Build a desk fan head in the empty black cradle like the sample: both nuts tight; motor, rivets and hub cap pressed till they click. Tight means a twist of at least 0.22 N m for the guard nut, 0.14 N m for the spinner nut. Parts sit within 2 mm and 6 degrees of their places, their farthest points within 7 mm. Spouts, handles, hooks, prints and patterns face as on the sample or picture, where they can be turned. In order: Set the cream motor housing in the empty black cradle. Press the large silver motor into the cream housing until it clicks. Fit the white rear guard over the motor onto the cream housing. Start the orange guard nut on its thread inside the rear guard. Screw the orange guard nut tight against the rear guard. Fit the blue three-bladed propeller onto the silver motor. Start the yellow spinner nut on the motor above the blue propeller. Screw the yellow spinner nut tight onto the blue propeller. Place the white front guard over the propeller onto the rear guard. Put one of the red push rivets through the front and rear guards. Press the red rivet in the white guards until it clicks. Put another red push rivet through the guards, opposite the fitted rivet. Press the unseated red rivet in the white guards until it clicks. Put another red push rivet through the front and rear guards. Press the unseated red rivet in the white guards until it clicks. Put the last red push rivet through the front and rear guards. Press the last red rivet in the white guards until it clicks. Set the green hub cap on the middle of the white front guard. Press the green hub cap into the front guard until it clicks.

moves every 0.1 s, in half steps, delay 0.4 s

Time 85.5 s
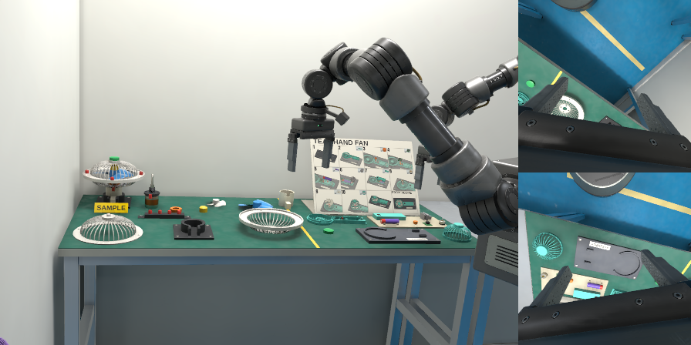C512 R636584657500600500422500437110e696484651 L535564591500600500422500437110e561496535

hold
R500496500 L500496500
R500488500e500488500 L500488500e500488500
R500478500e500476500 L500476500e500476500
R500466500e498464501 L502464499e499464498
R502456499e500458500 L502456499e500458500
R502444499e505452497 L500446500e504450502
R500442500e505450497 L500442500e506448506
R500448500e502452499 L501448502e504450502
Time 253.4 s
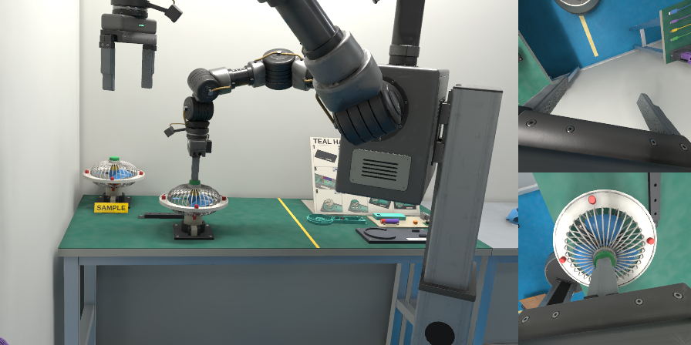C512 R454591652499600500480500598000e512504662 L438513507500600500464500407110e489447472

R501518502
R501508502
R500500500
R500490500
R500478500
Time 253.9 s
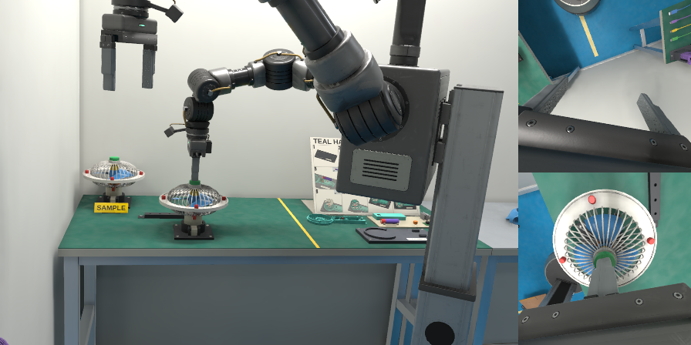C512 R454591651499600500480500598000e512504662 L439513507500600500464500407110e489447472

R504464499
R511444498
R519426497500500500540e519436511
R534420494500500500540e531416518
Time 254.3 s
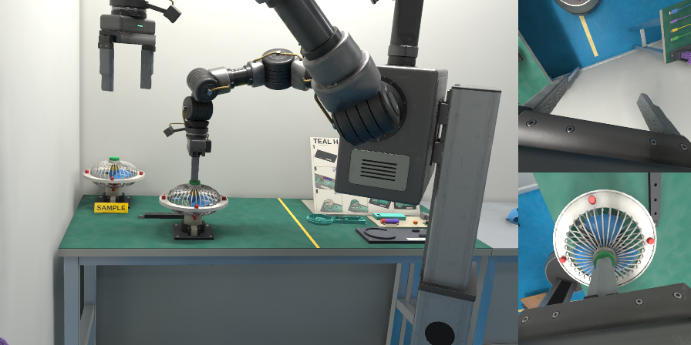C512 R454591652500600500480500598000e512503662 L438514507500600500464500407110e490447472

R547426491500500500540e538420525
R544444490500500500540e531448525
R530466495500500500540
R513484498499500498540
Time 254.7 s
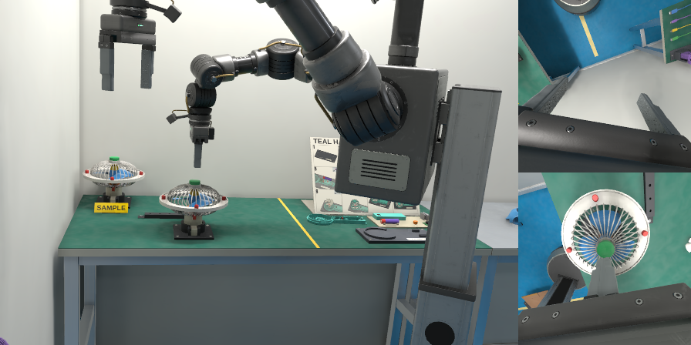C512 R456581651500600500479500598000e514496663 L438514507500600500464500407110e490447472

R503496498499500498528
R499502498
hold
hold
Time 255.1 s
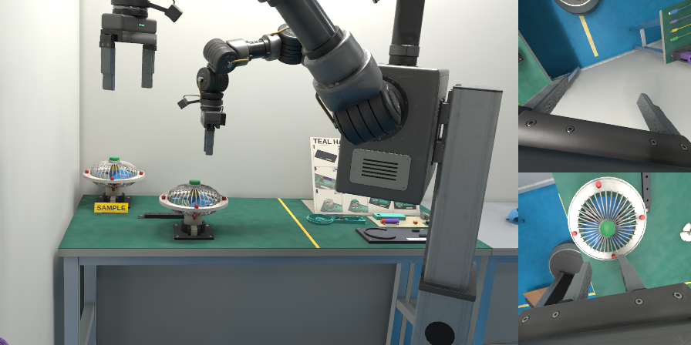C512 R464569650499600500480500598049e521484668 L438513507500600500464500407110e489447472

hold
hold
R500500500
hold
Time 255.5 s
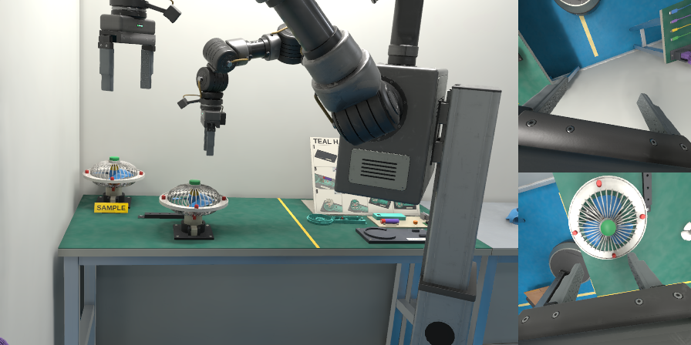C512 R464569649500600500480500598070e521484668 L438514507500600500464500407110e489447472

hold
hold
hold
hold
hold
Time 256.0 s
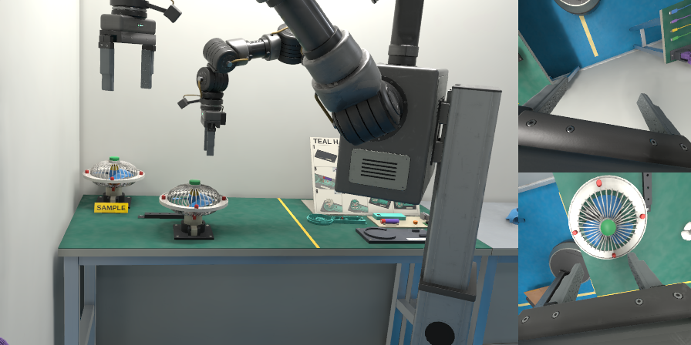C512 R464569649500600500480500598070e521484668 L438514507500600500464500407110e489447472

hold
hold
hold
hold
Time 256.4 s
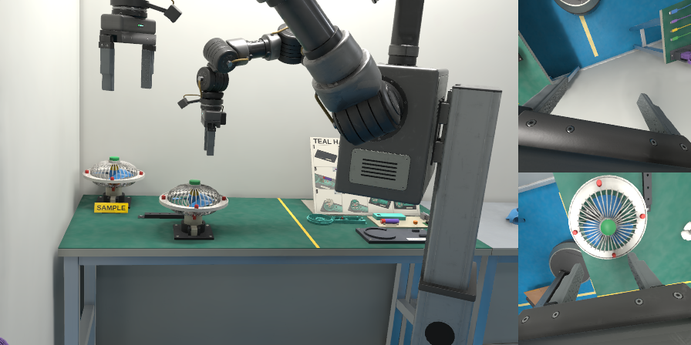C512 R464569649500600500480500598070e521484668 L438514507500600500464500407110e489447472

hold
hold
hold
hold
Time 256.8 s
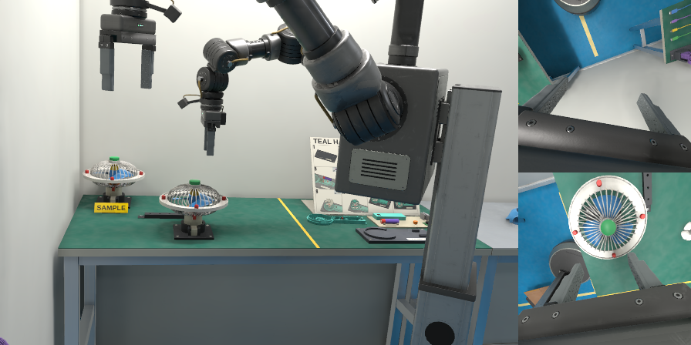C512 R464569649500600500480500598070e521484668 L438514507500600500464500407110e489447472

done
